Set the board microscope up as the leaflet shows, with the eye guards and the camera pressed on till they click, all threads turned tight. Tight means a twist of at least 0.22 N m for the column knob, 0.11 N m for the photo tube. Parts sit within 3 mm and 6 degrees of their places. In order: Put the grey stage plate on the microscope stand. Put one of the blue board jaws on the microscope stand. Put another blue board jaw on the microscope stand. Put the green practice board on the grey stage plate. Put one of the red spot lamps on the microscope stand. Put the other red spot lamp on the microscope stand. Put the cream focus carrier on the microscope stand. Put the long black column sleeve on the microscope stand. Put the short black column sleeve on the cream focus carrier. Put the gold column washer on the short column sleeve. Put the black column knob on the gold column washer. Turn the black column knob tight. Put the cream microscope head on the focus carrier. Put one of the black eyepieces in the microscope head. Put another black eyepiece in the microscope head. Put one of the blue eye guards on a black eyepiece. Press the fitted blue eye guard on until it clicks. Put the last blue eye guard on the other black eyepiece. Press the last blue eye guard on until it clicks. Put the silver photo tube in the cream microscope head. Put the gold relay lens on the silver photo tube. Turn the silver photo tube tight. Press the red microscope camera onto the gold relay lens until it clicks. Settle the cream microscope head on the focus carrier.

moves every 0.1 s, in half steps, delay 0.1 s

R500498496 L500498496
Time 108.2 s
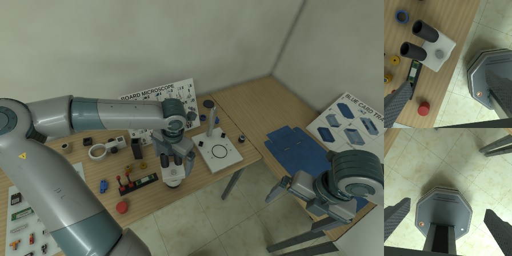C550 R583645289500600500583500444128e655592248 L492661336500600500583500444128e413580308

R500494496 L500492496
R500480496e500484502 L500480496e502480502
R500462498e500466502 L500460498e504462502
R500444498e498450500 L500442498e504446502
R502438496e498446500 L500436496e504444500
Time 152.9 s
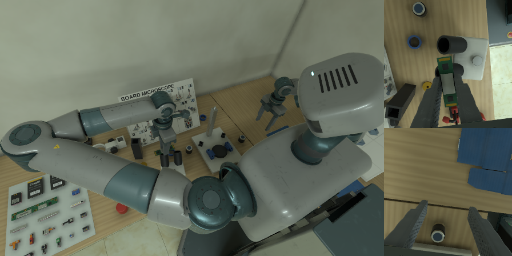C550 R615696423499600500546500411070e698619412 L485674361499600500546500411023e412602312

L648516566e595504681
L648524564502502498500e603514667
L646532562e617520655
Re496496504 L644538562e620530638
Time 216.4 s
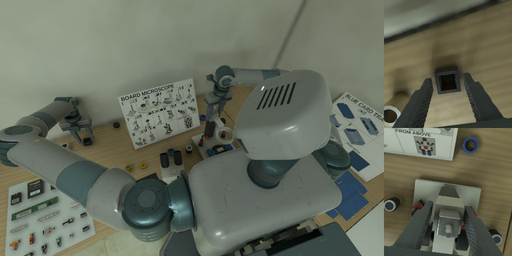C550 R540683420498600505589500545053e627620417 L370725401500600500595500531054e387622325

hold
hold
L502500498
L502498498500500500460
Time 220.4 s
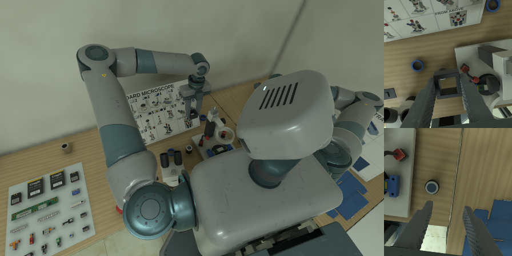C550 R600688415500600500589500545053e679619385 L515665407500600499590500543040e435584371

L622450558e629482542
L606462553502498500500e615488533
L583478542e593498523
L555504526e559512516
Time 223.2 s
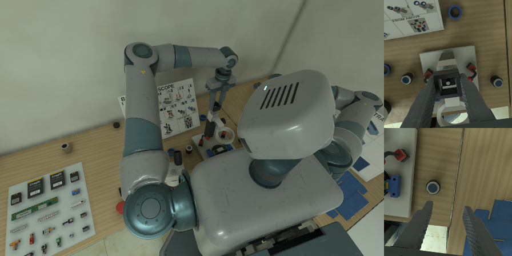C550 R599688415500600500589500545053e678619385 L540665419500600500589500545040e464585382

L498510498
L498512498
L498512498
L498512496
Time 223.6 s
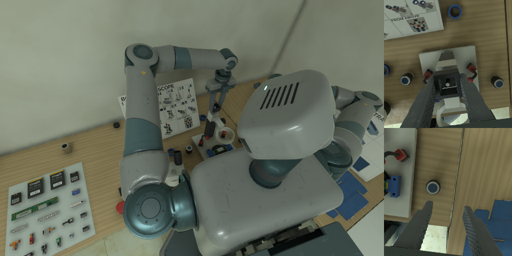C550 R599688415500600500589500545053e678619385 L540667420500600500589500545040e464586382

L498512496
L498512496
L500512496
L500512496
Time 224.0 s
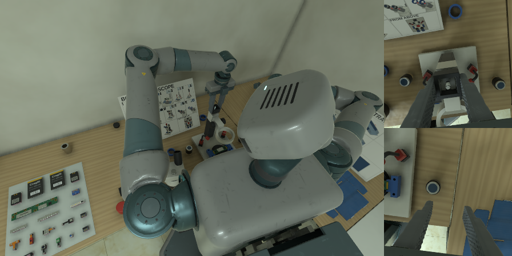C550 R599688415500600500589500545053e678619385 L540669420500600500589500545040e464588382

L500512496
L500512496
hold
hold
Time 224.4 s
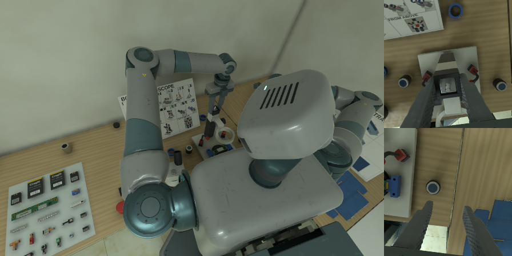C550 R599688415500600500589500545053e678619385 L540672420500600500589500545040e464589383

hold
L498500496500500500513
hold
hold
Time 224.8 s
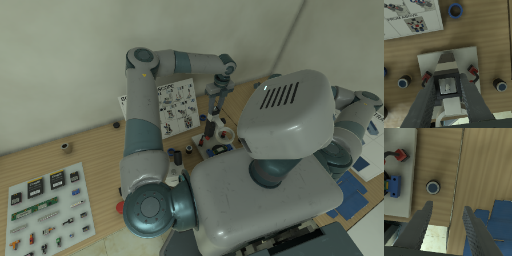C550 R599688415500600500589500545053e678619385 L540672420500600500589500545042e464590383

hold
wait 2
L498478498
L498456496e506474496
L496428494e502458490
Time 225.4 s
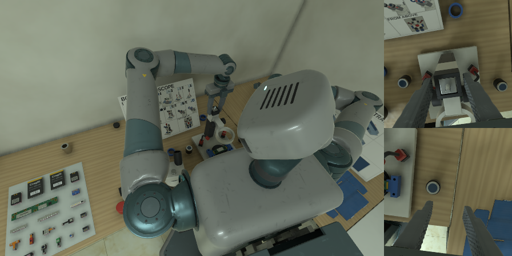C550 R599688415500600500589500545053e678619385 L540672419500600500589500545053e464590383

L490416490e494452486
L478424485
L461448477
L437484462
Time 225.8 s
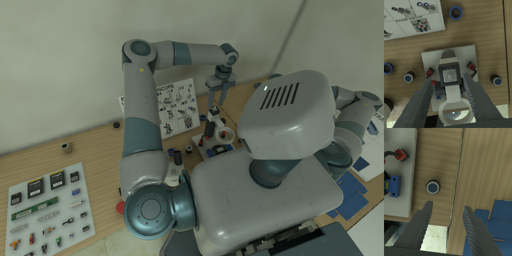C550 R599688415500600500589500545053e678619385 L539659419500600500589500545053e463582380

L414510451
L394532437e393510467
L380546428e381516458
L374556422e374524450
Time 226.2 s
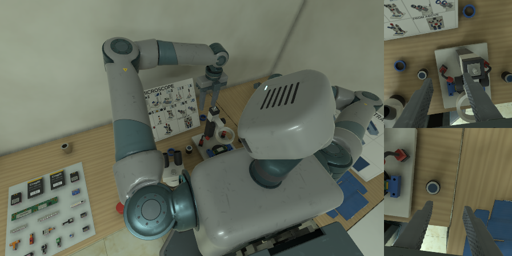C550 R599688415500600500589500545053e678619385 L526659412500600501589500545053e449581376

L372564420e378532446
L374570422
L378576424
L380580426
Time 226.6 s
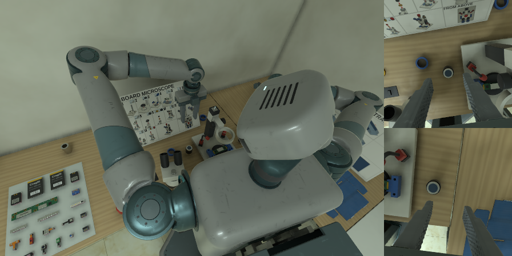C550 R599688415500600500589500545053e679619385 L505670399500600501589499545053e427585367

L382584428498502500500
L384588429e406554423
L386592431
L388594431
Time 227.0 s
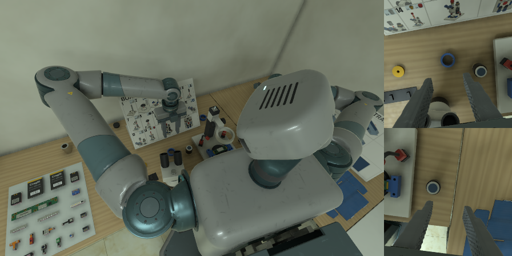C550 R599688415500600500589500545053e679619385 L482686386501600500590499544053e405596351

L390598433500500502500
L392602435
L398604437e437558410
L412598445
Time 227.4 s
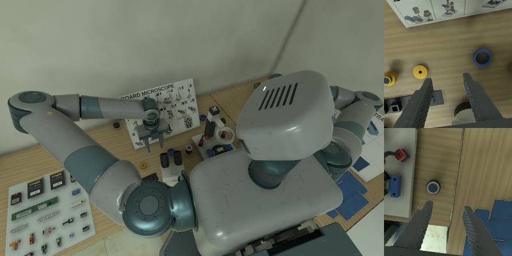C550 R599688415500600500589500545053e679619385 L466701376500600500590500544053e395605339

L431588456
L457570473
L478552485
L492530494
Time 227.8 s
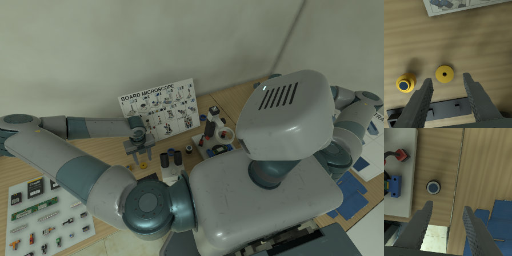C550 R599688415500600500589500545053e679619385 L453717368500600500590500544053e388613327

hold
hold
hold
hold
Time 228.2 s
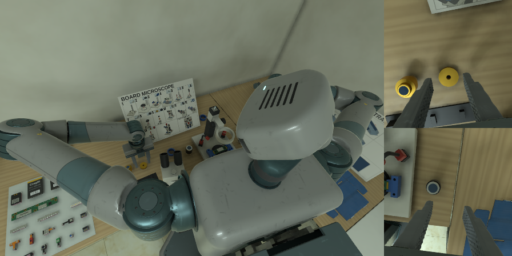C550 R599688415500600500589500545053e678619385 L451721368500600500590500544053e387616326

hold
L502500500
hold
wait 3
L500514500500502500500
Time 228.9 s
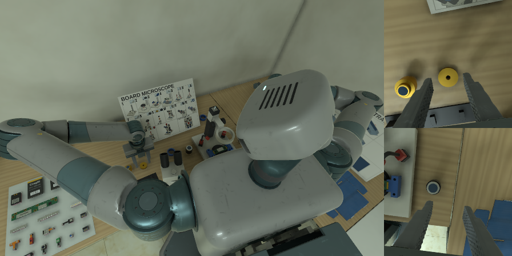C550 R599688415500600500589500545053e679619385 L452721368500600500590500544053e388616327

L500528500
L500536500
L502532498
L502520498
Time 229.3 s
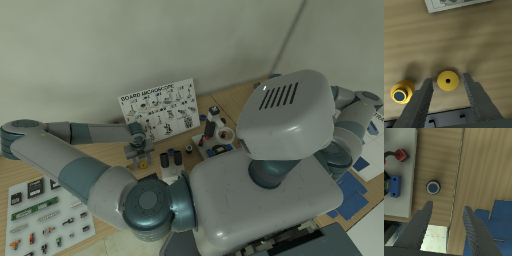C550 R599688415500600500589500545053e679619385 L452726368500600500590500543053e388618328

hold
hold
hold
L500498498500500500460
L500498498500500500460
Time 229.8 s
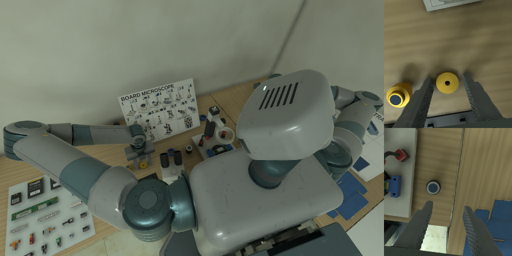C550 R599688415500600500589500545053e679619385 L452728368500600500590500543053e389620328

L500498498500500500460
L500498498500500500490
L500498498502500500490
L500498498502500500490
hold
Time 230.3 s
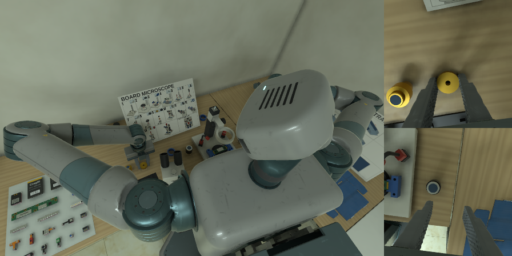C550 R599688415500600500589500545053e679619385 L452728368500600500590500543037e389620328

hold
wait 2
L500482500
L506464502e500474506
L522444511
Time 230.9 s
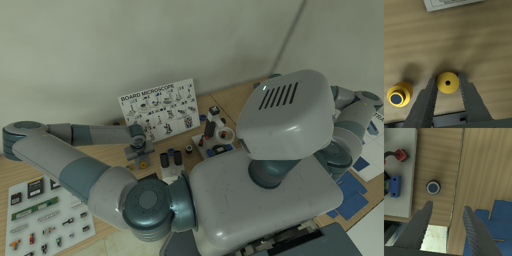C550 R599688415500600500589500545053e679619385 L452726368500600501590500543037e388620328

L545434525
L573420542
L594410553
L606402561e571446602
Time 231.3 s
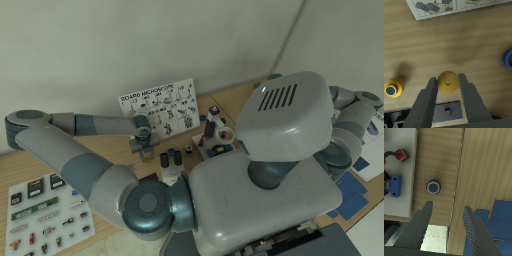C550 R599688415501600500589500545053e679619385 L460715373500600501590500543037e391614333

L612402563e575442600
L614402565e585442597
L616404563500498498500e591442591
L614404565
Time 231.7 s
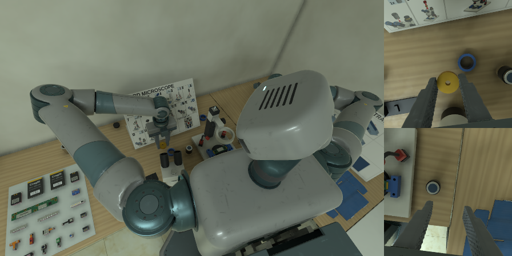C550 R599688415500600500589500545053e678619385 L479699384499600500590500543037e404605350

L614404565
L614404565
L616406563
L614404565
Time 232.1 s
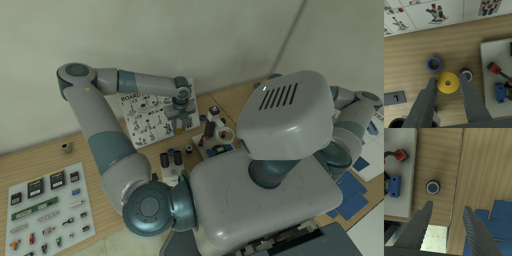C550 R599688415500600500589500545053e679619385 L499682396500600500590500544037e420595364

L614406565e612448553
L614406565
L616410565502498500500
L614418563
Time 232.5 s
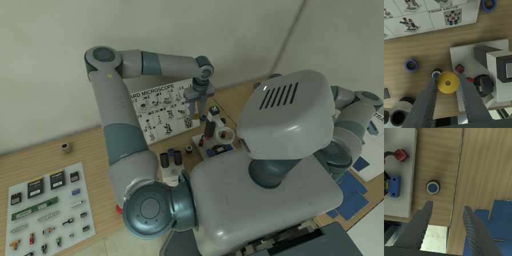C550 R599688415500600500589500545053e678619385 L521665409500600500590500544037e444584375

L608432559
L588460549
L567486536
L539512521
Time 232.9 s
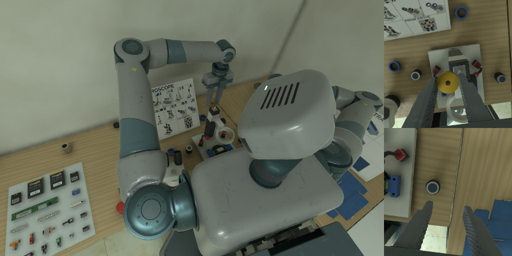C550 R600688415500600500589500545053e678619385 L536656417499600500589501545037e459581379

L518526509e524516509
L504524502
hold
L500502498
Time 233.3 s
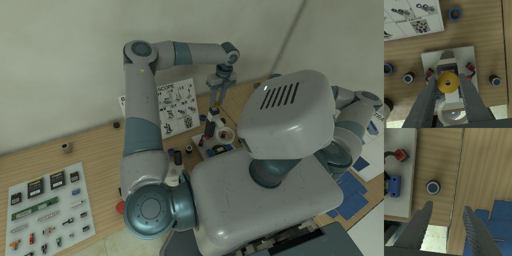C550 R599688415500600500589500545053e678619385 L540660420500600501589500545037e464584381

hold
hold
hold
hold
hold
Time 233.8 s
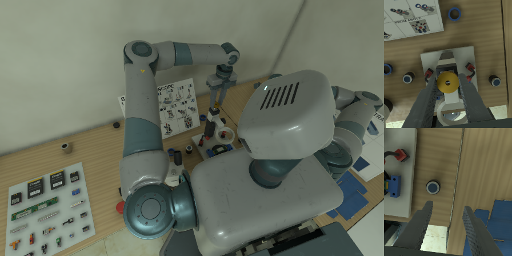C550 R599688415500600500589500545053e678619385 L540661420500600501589500545037e464584381

L496496496
hold
hold
L498498496
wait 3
L500500496
L500504496
